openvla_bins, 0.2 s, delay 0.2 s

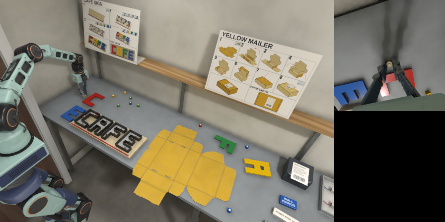R -595 -125 1539, -5 75 66, 52 -54 66, 19. Base. Camera 1760, 5 -75 -66

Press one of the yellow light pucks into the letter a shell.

128 126 125 128 128 128 17 128 128 128
